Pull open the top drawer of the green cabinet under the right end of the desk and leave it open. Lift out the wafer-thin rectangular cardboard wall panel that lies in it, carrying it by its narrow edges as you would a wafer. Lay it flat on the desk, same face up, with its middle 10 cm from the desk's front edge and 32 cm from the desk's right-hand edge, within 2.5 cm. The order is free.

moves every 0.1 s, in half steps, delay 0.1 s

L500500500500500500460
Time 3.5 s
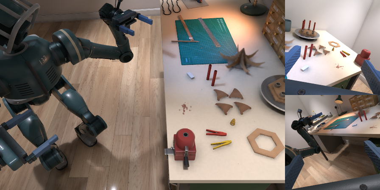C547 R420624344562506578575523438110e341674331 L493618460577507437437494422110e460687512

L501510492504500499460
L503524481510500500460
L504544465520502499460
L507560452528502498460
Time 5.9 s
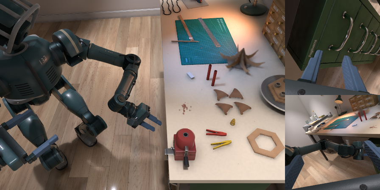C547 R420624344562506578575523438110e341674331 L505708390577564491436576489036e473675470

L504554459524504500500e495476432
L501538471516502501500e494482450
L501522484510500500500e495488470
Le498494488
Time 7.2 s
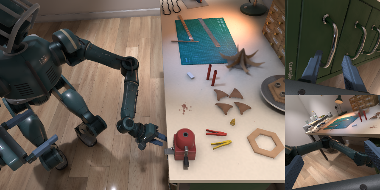C547 R420624344562506578575523438110e341674331 L514724384577564499436577501036e472669457

L536532500
L526522500
L514512500
hold
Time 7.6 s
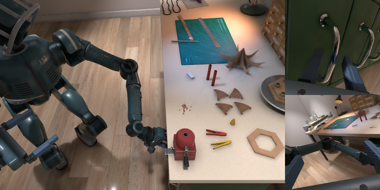C547 R420624344562506578575523438110e341674331 L523731385577564499436577501036e471671455

hold
L500500500500500500464
L500500500
hold
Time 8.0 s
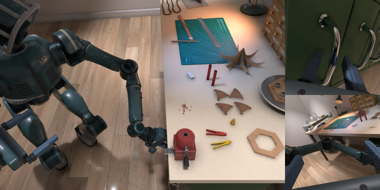C547 R420624344562506578575523438110e341674331 L523731385577564498436577501033e471671455

hold
hold
hold
hold
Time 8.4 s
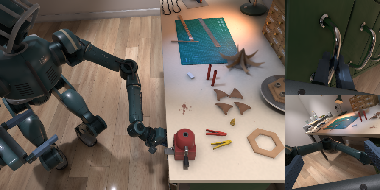C547 R420624344562506578575523438110e341674331 L523731385577564499437577501012e471671455

hold
L482500501
L462500500
L436500502
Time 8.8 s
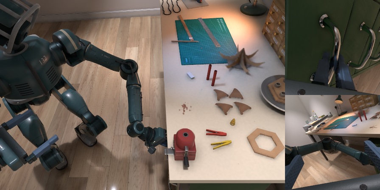C547 R421624344562506578575524438110e341674331 L522731385578563498437578502012e471671456

L409500502e504486497
L401500502
L401500504
L395498503e494502485
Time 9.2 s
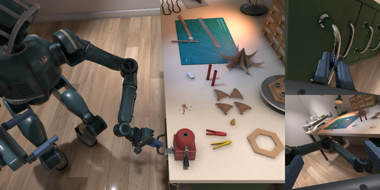C547 R420624344562506578575523438110e341674331 L505731385577563498437577502012e472670455

L395498503e493482469
L397498502e491464455
L397498502e485462446
L397498504498498500500e479470443
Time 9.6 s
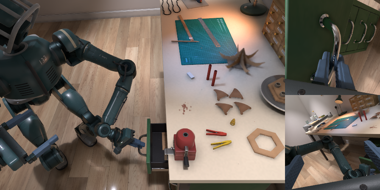C547 R420624344562506578575523438110e341674331 L481731385577563498437577502012e469664446

L397496504e475476445
L399496504e468478442
L405496503e464482443
L417496503e466492453
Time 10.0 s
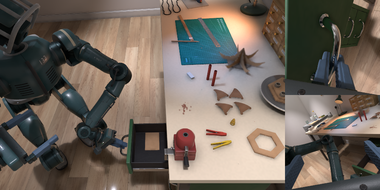C547 R420624344562506578575523438110e341673331 L463731385577563498437577502012e464661437

L432496503e469492460
L448496504e475492470
L464496504
L482496503
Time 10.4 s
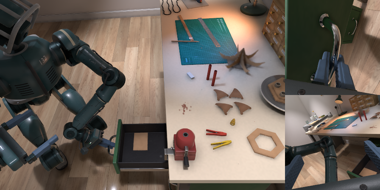C547 R420624344562506578575523438110e341674331 L450731385577563498437577502012e458659428

hold
hold
L498496502498498500524
hold
hold
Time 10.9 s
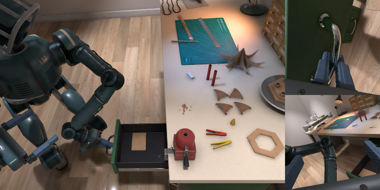C547 R420624344562506578575523438110e341674331 L448731385577563498437577502012e456659427

hold
hold
hold
hold
hold
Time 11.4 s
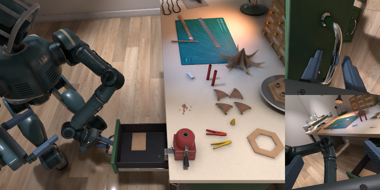C547 R420624344562506578575523438110e341674331 L448731386577563498437577501036e457659427

L484486501e492484489
L470470501498500502540e487468482
L464450500498502511540e496444488
L470440501495502521540e513432506
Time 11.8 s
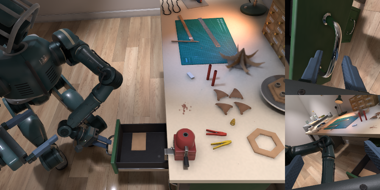C547 R420624344562506578575523438110e341673331 L444727386576565498435576500040e455656425

L484436499495504529539e532434533
L500440498492504536500e545444555
L510450498492504540500
L518448499492504540500
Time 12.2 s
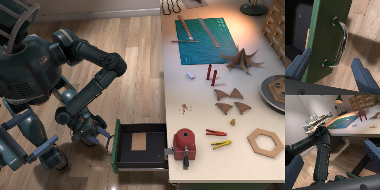C547 R420624344562506578575523438110e341674331 L441714386560580492420560499076e461643431

L531458501492504538500
L548468507492504538500e551504603
L571484511492504538500
L590500516492502536500
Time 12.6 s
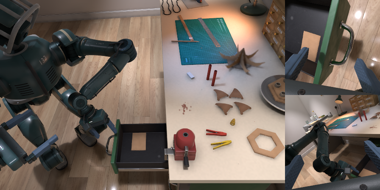C547 R420624344562506578575523438110e341674331 L451706387532594485405532499084e475640456

L600512518493502532500
L600516518493504530500
L596516517494504527500
L586514517494502523500
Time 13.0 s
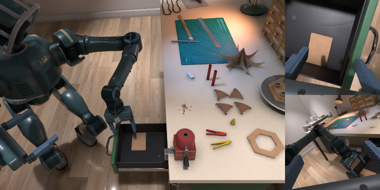C547 R420624344562506578575523438110e341674331 L472709391510597480401510500084e478646475

L563510512495502517500
L542506507498502511500
L521502503499502506500
hold
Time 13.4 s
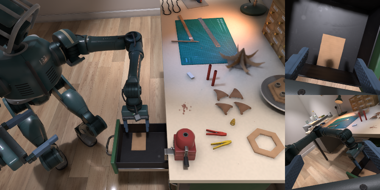C547 R420624344562506578575523438110e341674331 L482710393500597477400500501084e479648480

hold
hold
hold
L496520499
L493544497502500498500
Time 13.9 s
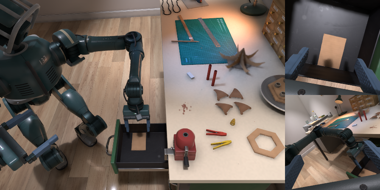C547 R420624344562506578575523438110e341674331 L482710393500597477400500501084e479648480

L491574497
L491588495e499526480
L493590497e497530484
L498580498e496534486
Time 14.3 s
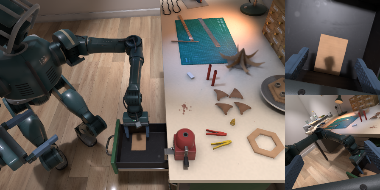C547 R420624344562506578575523438110e341674331 L480724392501598478400501501084e479653477

L500558500500498500500e496526490
L500538500
L500524500
L500518500
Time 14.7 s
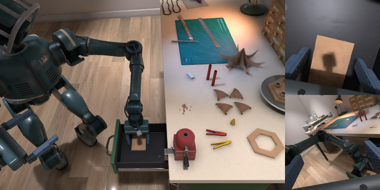C547 R420624344562506578575523438110e341674331 L480737392501598478400501500084e478658475

L500510500
L500504500
hold
hold
L500504500500500500497
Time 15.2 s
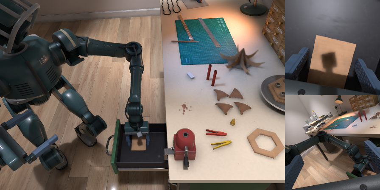C547 R420624344562506578575523438110e341674331 L480739392501598478400501500084e478659474

L500502500
L500502500500500500497
hold
L500502500500500500497
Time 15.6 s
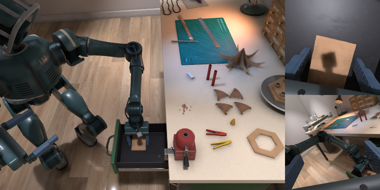C547 R420624344562506578575523438110e341674331 L480739392501598478400501500078e478659474

hold
L500502500500500500497
hold
L500502500500500500497
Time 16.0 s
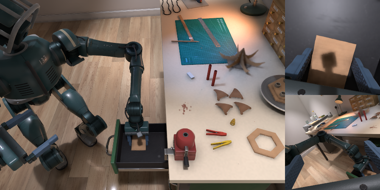C547 R420624344562506578575523438110e341674331 L480739392501598478400501500072e478659474

hold
L500502500500500500497
hold
hold
L500502500500500500496
L500502500500500500509
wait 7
L499486496
L499470494
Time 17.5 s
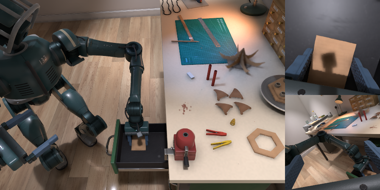C547 R420624344562506578575523438110e341674331 L480739392501598478400501500070e478659474

L501446492
L499430492
L499416494
L499412496
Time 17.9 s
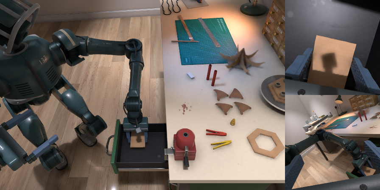C547 R420624344562506578575523438110e341674331 L480724390501597478400501500070e478654475

L502418498
L500432498502502500500
Re500500500 L500452498e500474498
L500468498
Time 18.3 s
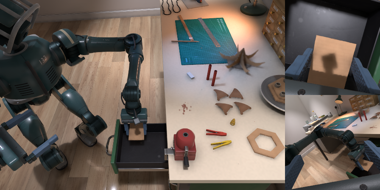C547 R420624344562506578575523438110e341674331 L480710390501598478400501501070e479648476

hold
L500496500
hold
L500500500
L500498500
L502482500500496500500
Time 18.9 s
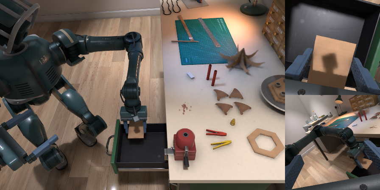C547 R420624344562506578575523438110e341674331 L480708390501598478400501501070e479646476

L504460499500494500500
L508436499500490500500
L510418500500486500500
L512402500500484500500
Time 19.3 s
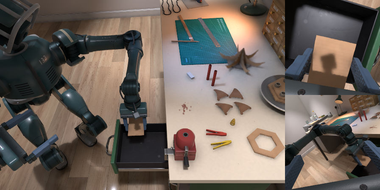C547 R420624344562506578575523438110e341674331 L481700390502598478400501496070e478644476

L514392500500482500500
L520390501500480500500
L531394503500478498500e491450491
L554406506500472498500
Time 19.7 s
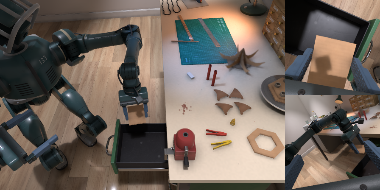C547 R420624344562506578575523438110e341674331 L484678390505597478401501483070e478635476

L574422508500468498500
L593448511498466500500
L605472513498466498500
L614492514497466496500
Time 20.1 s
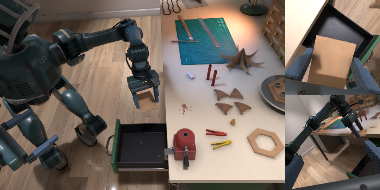C547 R420624344562506578575523438110e341674331 L501661392510597479409501459070e476628472

L616502514497466496500
L616510516495468497500
L612514514497470496500
L602526514497474496500
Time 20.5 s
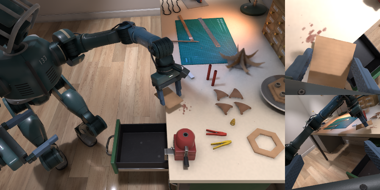C547 R420624344563506578575523438110e341674331 L525661396516597480421501438070e474629464

L584538509498480498500
R500500500 L560548507
L535550502
L516540501
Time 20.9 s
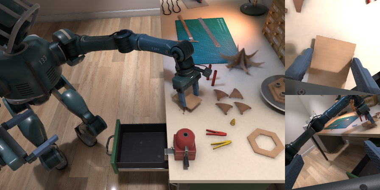C547 R420624344562506578575523438110e341674331 L540669398519596482429500430070e472633454

L506528501500500498500
L502522500
L502520500
hold
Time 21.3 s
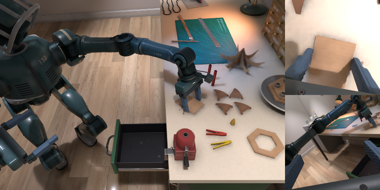C547 R420624344562506578575523438110e341674331 L542675399520596481429501430070e473635455

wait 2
L500504498
L500500498500500500514
hold
L500498500
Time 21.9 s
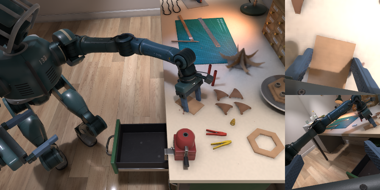C547 R420624344562506578575523438110e341674331 L542675398520596481429501430075e473635455

hold
L500496500
L500480500
L498458500
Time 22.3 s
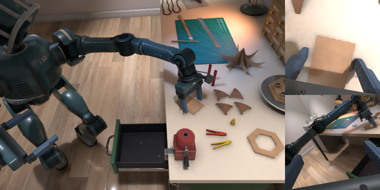C547 R420624344562506578575523438110e341674331 L542674398520596481429501430084e473635455

L489432506497500496500
L480416515495500493500
L472422527490500489500
L464440528486500488500
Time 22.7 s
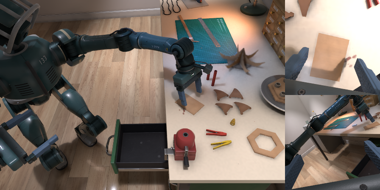C547 R420624344562506578575523438110e341674331 L540662400523595480429502430084e473629459

L461450533486500488500
L457446535486500486500
L453444536483500484500e495492596
L460454531486500488500
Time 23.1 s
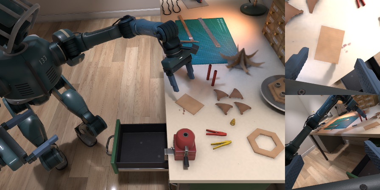C547 R420624344562506578575523438110e341674331 L532649406532590470429502429084e476627481

L471470521491500493500
L485486508495500497500
hold
hold
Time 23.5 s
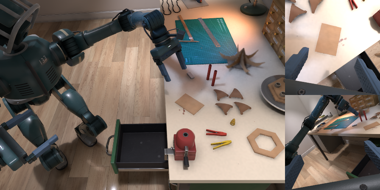C547 R420624344562506578575523438110e341674331 L525642411538585463430501429084e474626492

hold
L500500500
hold
hold
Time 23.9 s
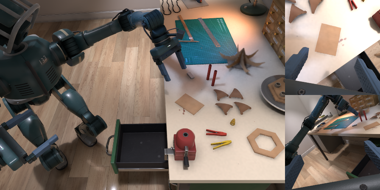C547 R420624344562506578575523438110e341674331 L525642411538585463429501429084e474626492

hold
hold
hold
hold
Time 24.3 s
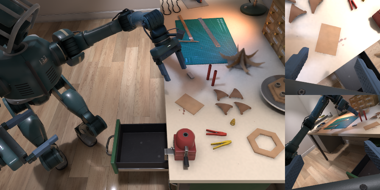C547 R420624344562506578575523438110e341674331 L525642411538585463429501429084e474626492

done
